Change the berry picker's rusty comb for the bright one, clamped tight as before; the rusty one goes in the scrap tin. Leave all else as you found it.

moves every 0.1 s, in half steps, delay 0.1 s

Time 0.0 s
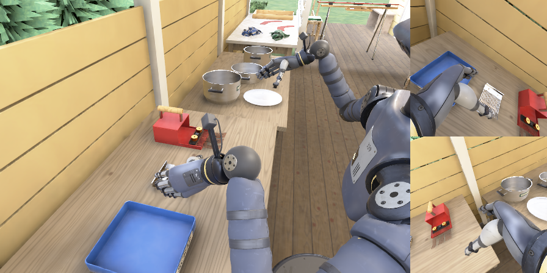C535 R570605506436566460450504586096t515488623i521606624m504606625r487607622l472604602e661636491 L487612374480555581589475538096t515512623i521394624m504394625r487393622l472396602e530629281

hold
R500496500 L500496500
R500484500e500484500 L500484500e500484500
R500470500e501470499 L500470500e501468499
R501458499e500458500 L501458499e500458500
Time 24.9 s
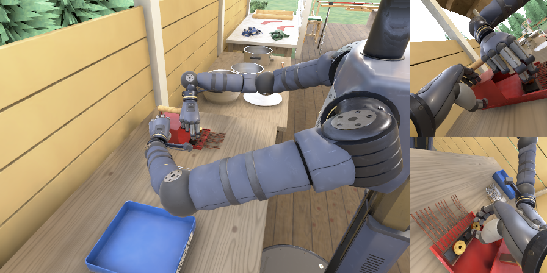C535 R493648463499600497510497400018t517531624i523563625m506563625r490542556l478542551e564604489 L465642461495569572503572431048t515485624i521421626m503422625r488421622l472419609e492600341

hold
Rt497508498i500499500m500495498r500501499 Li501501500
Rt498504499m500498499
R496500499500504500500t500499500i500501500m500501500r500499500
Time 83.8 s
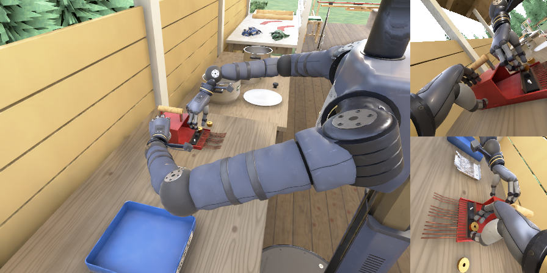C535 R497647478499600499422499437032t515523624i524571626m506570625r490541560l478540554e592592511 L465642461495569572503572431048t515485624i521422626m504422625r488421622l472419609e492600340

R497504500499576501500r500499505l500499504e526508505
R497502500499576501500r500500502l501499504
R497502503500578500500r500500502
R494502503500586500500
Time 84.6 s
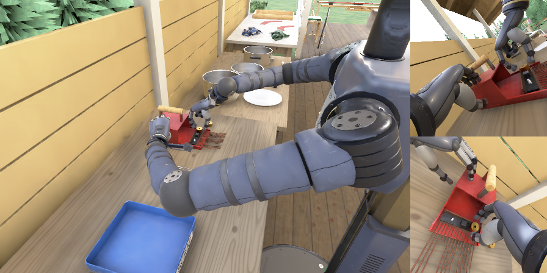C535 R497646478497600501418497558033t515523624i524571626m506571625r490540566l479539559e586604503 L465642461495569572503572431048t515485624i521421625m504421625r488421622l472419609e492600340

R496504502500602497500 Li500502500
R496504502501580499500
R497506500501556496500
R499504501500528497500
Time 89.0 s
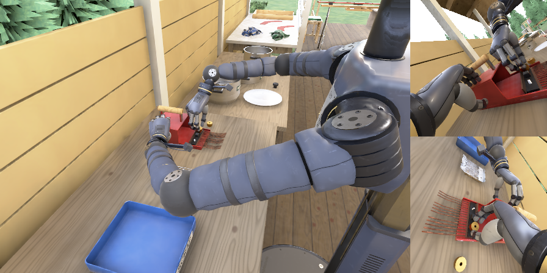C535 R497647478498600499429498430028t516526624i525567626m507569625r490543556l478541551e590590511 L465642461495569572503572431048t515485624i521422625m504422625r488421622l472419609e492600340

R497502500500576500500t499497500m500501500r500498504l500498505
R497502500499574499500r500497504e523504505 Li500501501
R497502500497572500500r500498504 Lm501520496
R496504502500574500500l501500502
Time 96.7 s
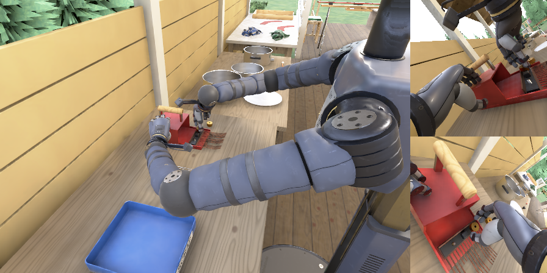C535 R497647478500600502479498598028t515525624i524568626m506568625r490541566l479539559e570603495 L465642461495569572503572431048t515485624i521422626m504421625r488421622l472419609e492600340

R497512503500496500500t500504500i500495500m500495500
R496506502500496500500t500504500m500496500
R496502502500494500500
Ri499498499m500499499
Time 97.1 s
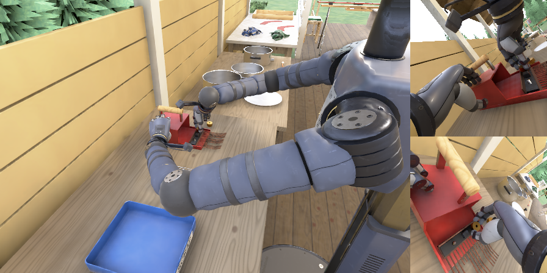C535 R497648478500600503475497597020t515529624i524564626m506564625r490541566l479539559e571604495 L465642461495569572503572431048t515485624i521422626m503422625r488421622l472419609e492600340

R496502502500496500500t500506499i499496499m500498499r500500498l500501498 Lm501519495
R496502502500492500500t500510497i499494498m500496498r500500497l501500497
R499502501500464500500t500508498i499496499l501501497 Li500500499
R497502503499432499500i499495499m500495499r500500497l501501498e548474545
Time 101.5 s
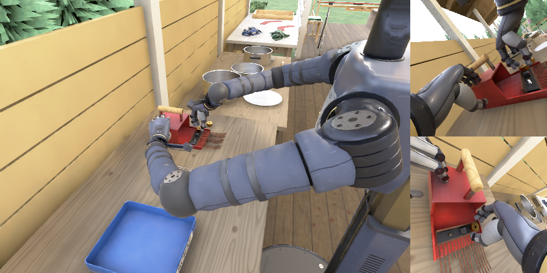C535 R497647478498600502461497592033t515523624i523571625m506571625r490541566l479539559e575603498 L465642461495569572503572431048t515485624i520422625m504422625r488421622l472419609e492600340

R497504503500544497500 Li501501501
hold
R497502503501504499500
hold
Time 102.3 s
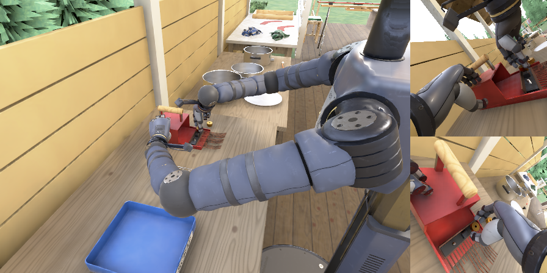C535 R497647478500600502478498598026t515526624i523567626m506567626r490541566l479539560e571605494 L465642461495569572503572431048t515485624i521422625m504422625r488421622l472419609e492600340

R497508503500496500500t500504500i500495500m501495500 Lm501520495
R496504502500496500500t500501500i500499500m500499500 Li500501500
R496504502500496500500t500505499i500498499m500498499r500500499l500500499
R497504503499494499500t501509497i500497498m499497498r500500497l500500497
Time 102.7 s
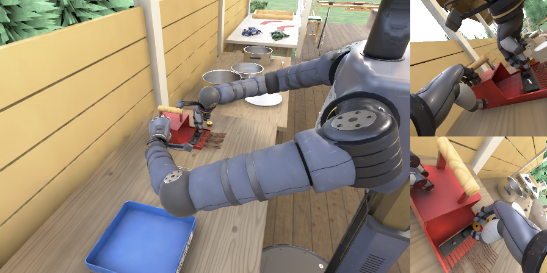C535 R497648478499600503475497597021t515528624i523564625m506564625r490541566l479539559e572605495 L465642461495569572503572431048t515485624i521422625m504422625r488421622l472419609e492600340

Rt501510497i500496499m500496498l501500497
R497502503500478500500t501510497i499495499m500495498r500500497
R497502503500446500500t500510498i499495499r500500497l501501498
R497502503500418500500m500496499l501500498e560468550 Lm501520495
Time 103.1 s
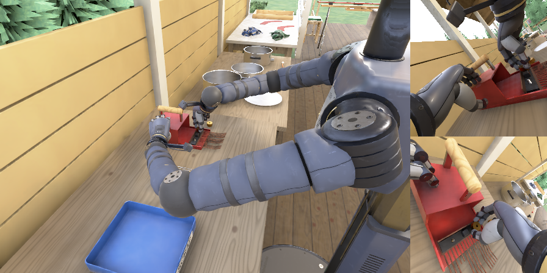C535 R497648478499600502456498590019t516529624i523563625m506563624r490540562l479540556e576604499 L465642461495569572503572431048t515485624i521422625m504422625r488421622l472419609e492600340

R497502503500402500500r500500497l500500498
R497502503499396499500r500500497l500500498
R497502503499396499500
R497502503499402501500r500501497l500501498e549452535
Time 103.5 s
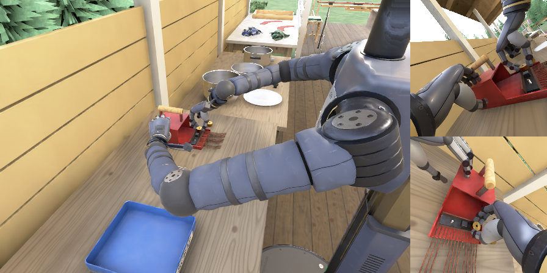C535 R497648478499600502406498534019t516529624i523563625m506563625r490540559l479540553e591595509 L465642461495569572503572431048t515485624i521422625m504422625r488421622l472419609e492600340

R497502503499412501500
R497502503497422500500e512458517
R496502502497428500500r500501499l500501499
R494502503497430500500
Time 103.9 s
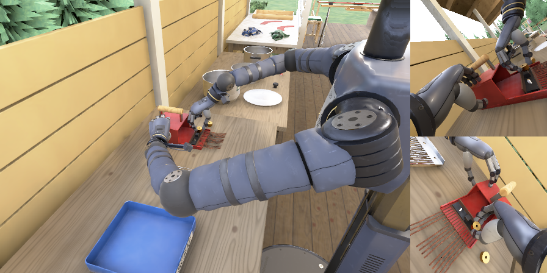C535 R497648478498600500404498474019t516530624i523564625m506563625r490541557l479541552e594586513 L465642461495569572503572431048t515485624i521422625m504422625r488421622l472419609e492600340

R496502504500432500500t500509498r499501499l500501499
R496502502500428500500t499507498i500496499m500498499r499501499 Li499502500
R496502502500422500500t499508498m500497499
R496502502497418500500t499509497i499495498
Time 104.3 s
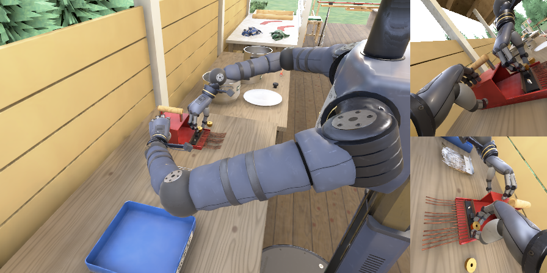C535 R497648478498600499431498427019t516530624i524564625m506563625r490542556l478542551e588587511 L465642461495569572503572431048t515485624i521422625m504422625r488421622l472419609e492600340

R496502502499408499500
R496502502500402500500t499510497i499493498m500495498
R497502500500418500500 Li500501500m501519495
R497502500500442497500
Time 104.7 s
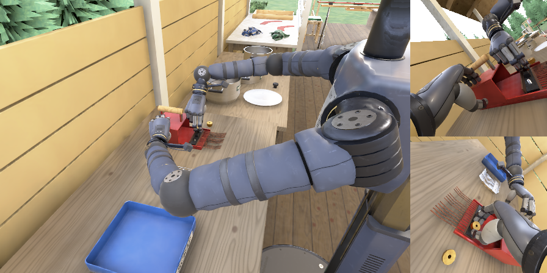C535 R497648478498600497490497401018t516530624i524563625m506563625r490543556l478542551e573590504 L465642461495569572503572431048t515485624i520422625m504422625r488421622l472419609e492600340

R497500500500470497500
R497502500501490499500 Li501501500
hold
Rt499507499i499496500m500498500
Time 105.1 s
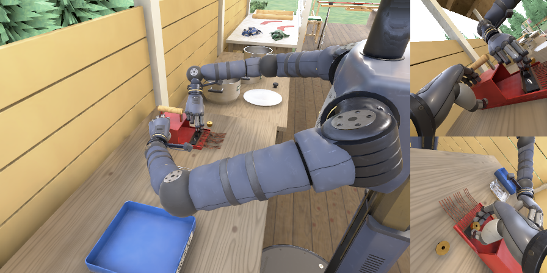C535 R497648478499600498503498400018t516530624i524563625m507562625r490543556l478542551e569589501 L465642461495569572503572431048t515485624i521422625m504422625r488421622l472419609e492600340

Rt499505499i499497500
R499500501t500502500i500499500m500499500
R497500503500508500500t500500499i500501499m500501499
R497498503500540500500t500499499i500502499m500502499
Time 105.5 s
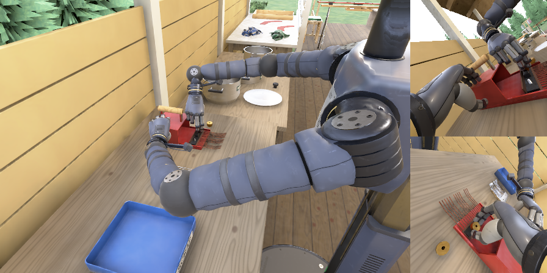C535 R497648478499600498501498400020t515528624i524564625m507563625r490543556l478542551e570589501 L465642461495569572504572431048t515485624i521422625m505422625r488421622l472419609e492600340

R499496501499572499500t500497500i500503500m500503500 Lm500519495
R500496503499590499500t500496500i500505500m500505500e582494543
R500500503500596500500t500496500i500505500m500506500r500500503l501498502 Li499501500m500519496
R497500500500588500500t500497500m500505500r500499504l500499503
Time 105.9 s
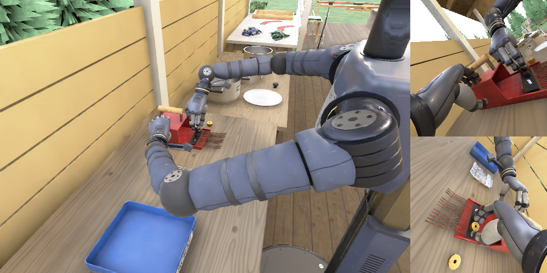C535 R497647478499600499442499419029t515524624i524569625m507568625r490542557l478542551e586589510 L465642461495569572503572431048t515485624i521422625m504422625r488421622l472419609e492600340

R497502500500576500500r500498507l501498506
R496502502500572500500r500499504l500499504
R496502502499570501500r500501503 Li500502499
R497504500499568501500r500500502l500500502
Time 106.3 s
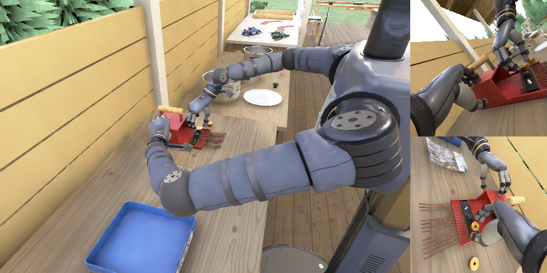C535 R497646478498600500408498462033t515523624i524570625m507571625r490541563l478540557e594586513 L465642461495569572503572431048t515485624i521422625m504421625r488421622l472419609e492600340

R497504500499568499500r500500502
R496502502499576499500
R494502503500586500500r500500502l501500501
R494502503501592501500r500499501 Li501501500
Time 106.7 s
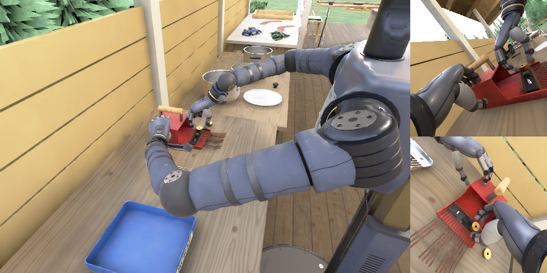C535 R497647478498600500402498518033t515523624i524570625m507571625r490541565l478540558e593590512 L465642461495569572503572431048t515485624i521422625m504421625r488421622l472419609e492600340

R494504503501600499500i500501501m500500501r500499501l501500501
R494504503501606499500 Li500501501
R494504503501608499500 Li500501501
R496504502501598499500e423530445
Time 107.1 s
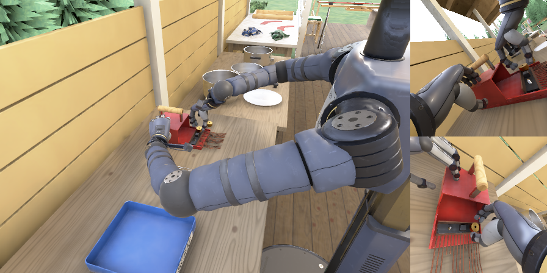C535 R497646478498600502443497582034t515523624i524571626m507571626r490540566l479539559e579600502 L465642460495569572503572431048t515485624i521422625m504421625r488421622l472419609e492600340

R497504500500576497500 Lm501520495
R499502501500550497500
R500504503500524497500
R497504503 Lm500520495
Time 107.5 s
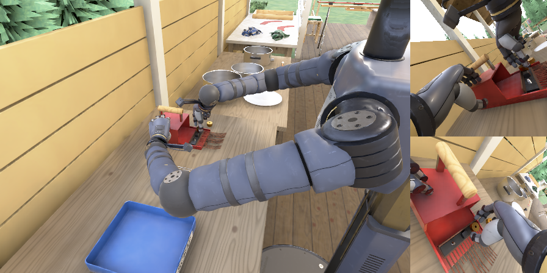C535 R497646478499600502480498598033t515523624i524571626m507571626r490540566l479539559e570603495 L465642460495569572503572431048t515485624i521422626m504421625r488421622l472419609e492600340

hold
hold
R497510503500496500500t500504501i500493500m500494500
R497514503
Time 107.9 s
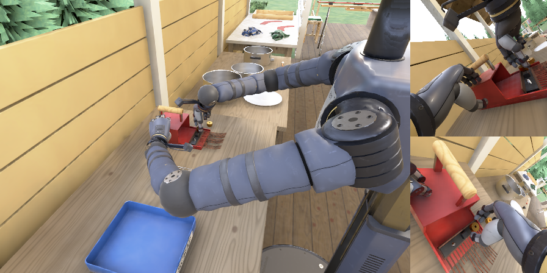C535 R497647478499600502479497598032t515523624i524570626m507570626r490540566l479539559e570603495 L465642460495569572503572431048t515485624i521422626m504421625r488421622l472419609e492600340

R497512503500496497500t500505500i500493499m500494499
R496506502499494499500t500506500m500496500
R496502502500494500500t500505499i500497499m500497499 Lm501520495
R499502501500496500500t501508498i499495499m500496499r500500497l500500498 Li499501499
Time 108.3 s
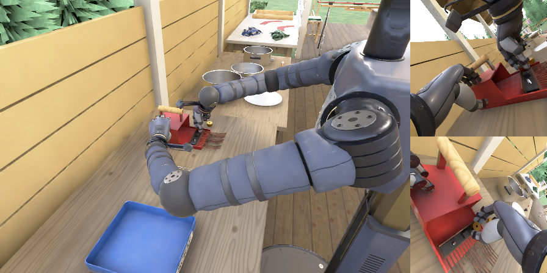C535 R497648478500600502475498597020t515529625i524564625m507564626r490540566l479539559e571603496 L465642461495569572503572431048t515485624i521422626m503422625r488421622l472419609e492600340

R496502502500496500500t501511496i499494498m499494497
R496502502500490500500r500500497l501500497
R497502503500462500500t500507498i499495499m500495498r500500497
R497502503500430500500m500496499l501501498e551474545 Li500501500
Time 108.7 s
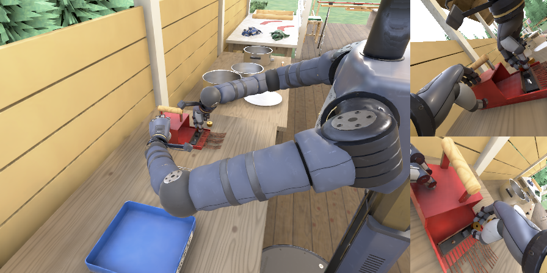C535 R497648478499600503462497592018t516530624i523562625m506563625r490540562l479540556e574602498 L465642461495569572503572431048t515485624i520422625m504421625r488421622l472419609e492600340

R497502503499410499500r500500497l500500498
R499502501499400499500t500509498l500500498 Li501501500
R499502501499396499500t499510498m500496499r500501497l500500498e573458545
R499502501499396501500t499511497i500495498m500495498l500501498
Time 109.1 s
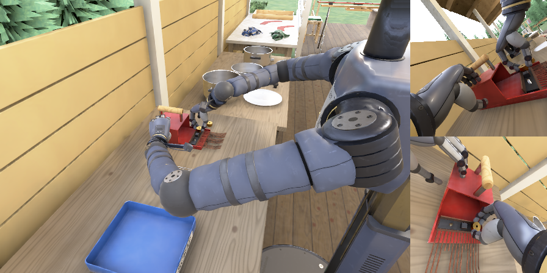C535 R497648478499600502410498543018t516530624i523562625m506563625r490540559l479540554e589594509 L465642461495569572503572431048t515485624i521422625m504422625r488421622l472419609e492600340

R497502503499406501500r500501498l500501498e541450530
R497502503499418499500r500501498l500501498 Li500501501
R497502503499426499500m500494498
R497502503497430500500 Lm501520496
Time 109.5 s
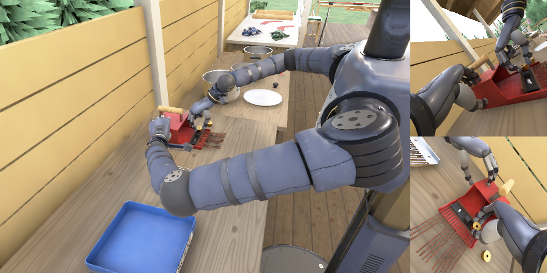C535 R497648478498600501402498480017t515530624i524562625m506563625r490541557l478541551e594586513 L465642461495569572503572431048t515485624i521422626m504422625r488421622l472419609e492600340

R496502504497434500500i499495499r499501499l500501499
R496502504500434500500
R496502504500428500500 Lm501520495
R494502503500424500500e464538477
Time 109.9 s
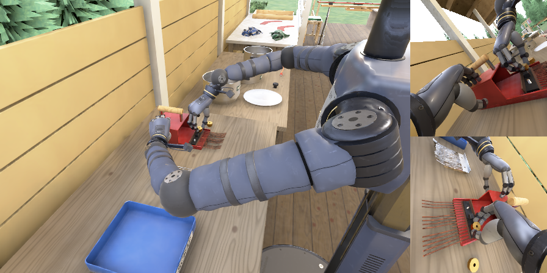C535 R497648478498600499425498434017t516530624i524562625m506563625r490542556l478542551e590586512 L465642460495569572503572431048t515485624i521422626m504421626r488421622l472419609e492600340

R496502502500418500500
R497502503499406499500
R496502502499406499500 Li500502499m501520495
R496502502499426499500t497510498r500501500
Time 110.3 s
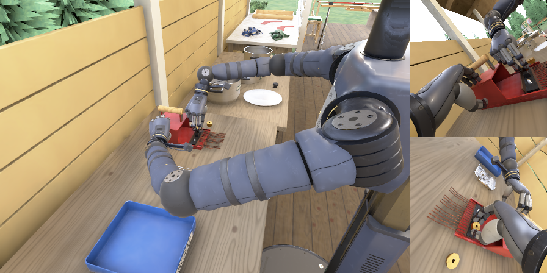C535 R497648478498600497481497402017t516530624i524562625m506563625r490542556l478542551e576591505 L465642461495569572503572431048t515485624i521422626m504422625r488421622l472419609e492600340

R496500502501450499500
R496502502501476499500
Rt498509497m501496498
Rt497507498i499496499
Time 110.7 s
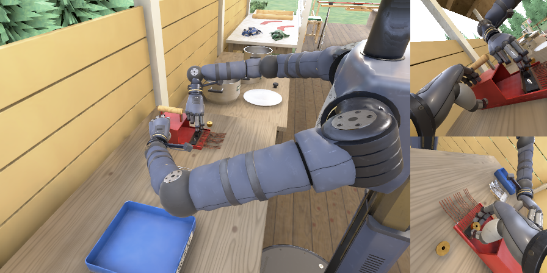C535 R497648478499600497503497400018t516530624i524562625m506563625r490543556l478542551e569590501 L465642461495569572503572431048t515485624i521422625m504422625r488421622l472419609e492600340

Rt497505498i499497499m500497498l501499501 Li499501500
Rt498503499i499498499m500498499l500500501
R497500503501502499500t500501500i500499500m500499500l500501500
R497498503501516499500t500499500i500501500m500501500l500501499
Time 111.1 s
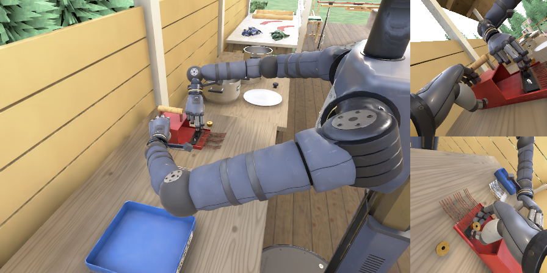C535 R497648478499600497503497400019t515529624i524562625m507564625r490543556l478542551e569590501 L465642461495569572503572431048t515485624i521422625m504422625r488421622l472419609e492600340

R496496502501548499500t500498500i500502500m500502500
R497496503501578499500t500497500i500504500m500504500e574498541
R500498503500594500500t500495500i500507500m500507500r500499501l500499501
R500500503499596501500i500506500r500500503l501497503 Li500501501
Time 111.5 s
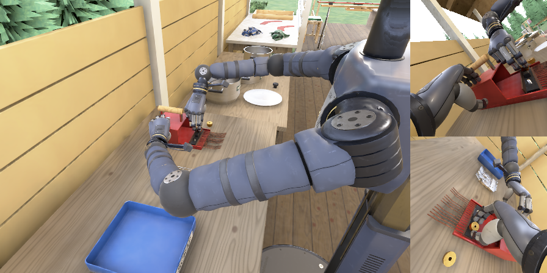C535 R497647478498600499453499412027t515525624i524567625m507568625r490543556l478542550e583590508 L465642461495569572503572431048t515485624i520422625m504422625r488421622l472419609e492600340

R500502500497586500500r500499505l501497506e562484527 Li501501501
R499504499499576499500r501497505l501499503
R497504500500572500500i499501500r500498505l501498503
R497504500500570500500r500499504l501500504e521504503
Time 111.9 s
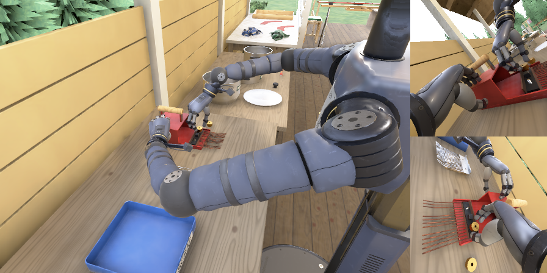C535 R497647478498600500411498455033t515523624i524571625m506571625r490540562l479539555e593587513 L465642461495569572503572431048t515485624i521422626m504422625r488421622l472419609e492600340

R497502500499572499500 Li500501499
R496504502499574499500r500500502
R494502503500580500500l500500501
R494502503501588501500r500500501
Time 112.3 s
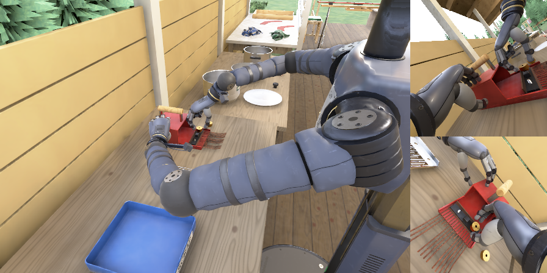C535 R497647478498600500400498509034t515522624i523571625m506571625r490540565l479539559e594591512 L465642461495569572503572431048t515485624i521422625m504422625r488421622l472419609e492600340

R494502503501596501500
R496502502500604500500 Lm500520495
R496504502500608497500e420538451
R494504503500606497500
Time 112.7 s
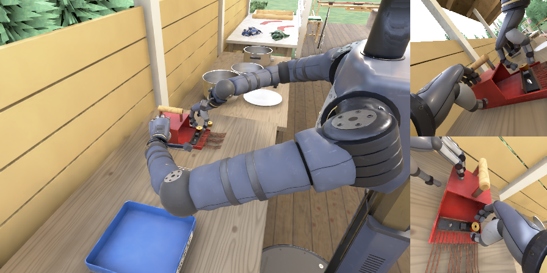C535 R497647478498600501435498576034t515522624i523571625m506571625r490540566l479539559e582600503 L465642461495569572503572431048t515485624i521422625m504422625r488421622l472419609e492600340

R496502502501588499500
R497504500503564497500
R499504501501536496500e469504477
R497504503
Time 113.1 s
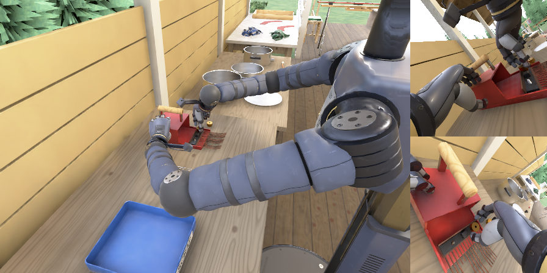C535 R497646478500600503479497598034t515522624i523571625m506571625r490540566l479539559e571604494 L465642461495569572503572431048t515485624i521422625m504422625r488421622l472419609e492600340

Li499501500
hold
Lm501519495
hold
R496506502t500505500i500495500m500495500
R496510502499498501500 Li500501501
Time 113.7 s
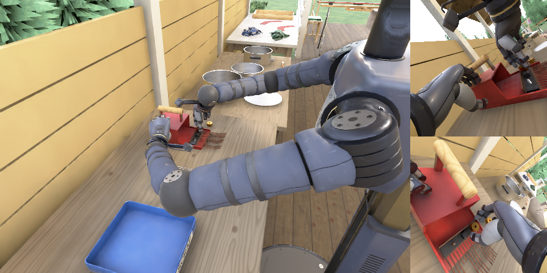C535 R497647478500600503479497598034t515522624i523571625m506571625r490540566l479539559e570604494 L465642461495569572503572431048t515485624i520422625m504422625r488421622l472419609e492600340

R499512501499496501500t500505500i500495500m500495500
R497510503500496500500t500505500i500495500m500495500 Li501501500
R496506502500496500500t500502500i500499500m500499500
R496504502500494500500t500506498i500497499m500497499r500500499l500500499
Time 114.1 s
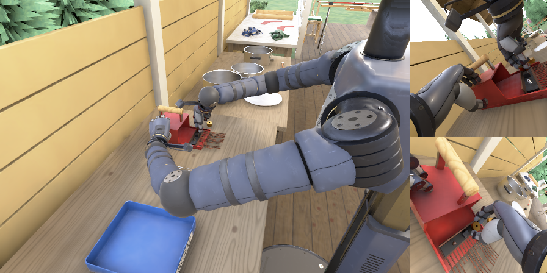C535 R497648478499600502477497597021t515528625i523564625m506565625r490540566l479539559e571605495 L465642461495569572503572431048t515485624i521422626m504422625r488421622l472419609e492600340

Rt501510497i500497499m500496498r500500497l501500497
R497502503500496497500t501510497i500496499m500495498
R497502503499482499500i499496499m499494498r500500497
R497502503500452500500t500509498r500500497l501500498
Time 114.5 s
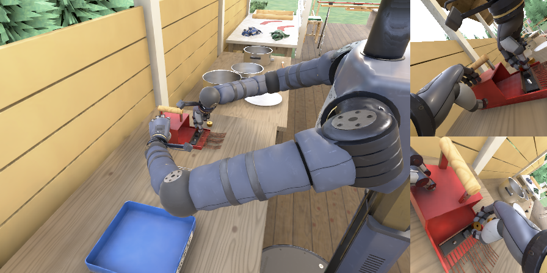C535 R497648477500600502472498596018t516530624i524563625m507564625r490540563l479539557e573604496 L465642461495569572503572431048t515485624i521422625m504422625r488421622l472419609e492600340

R499502504500424500500l500500498 Li500502500
R499502504500406500500r500500497l500500498e572464555
R499502504500398500500t499510497r500500497l500500498
R497502503499394499500
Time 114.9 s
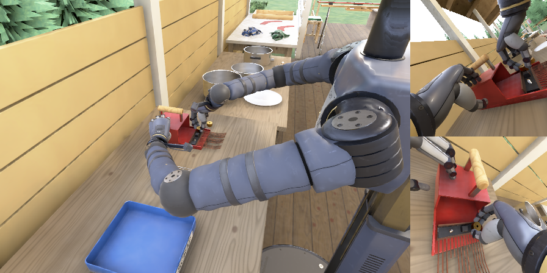C535 R497648478499600502423497563018t517530624i523563625m506563625r490540560l479539554e586598507 L465642461495569572503572431048t515485624i521422626m504422625r488421622l472419609e492600340

R497502503497398500500m501496499r500501498l500501498e554454536
R497502503497410500500e534450528
R497502503497422500500
R496502504499426501500t498509498r500501499l500501499
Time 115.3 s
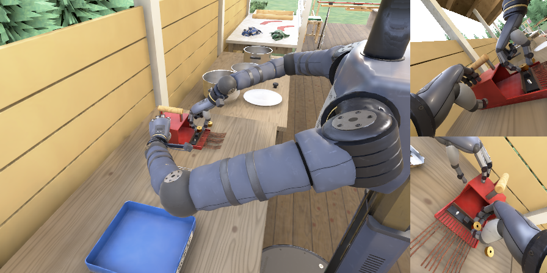C535 R497648477499600501400499496018t516530624i523563625m506564625r490541558l479540552e594588513 L465642461495569572503572431048t515485624i521422626m504422625r488421622l472419609e492600340

R496502504499430501500
R496502504500432500500
R493502505499430499500r499501499l500501499
R493502505499424499500
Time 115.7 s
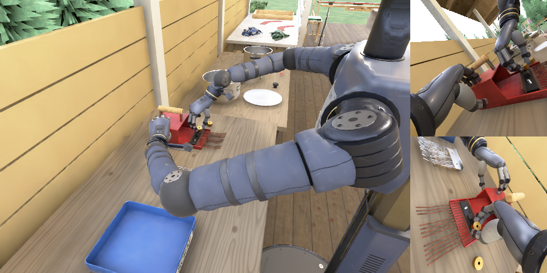C535 R497648478498600500416498446018t516530624i523563625m507564625r490542557l478541551e591586512 L465642461495569572503572431048t515485624i521422626m504422625r488421622l472419609e492600340

R494502503500420500500
R494502503500410500500 Li499502499
R493502502499402499500
R493502502499414499500
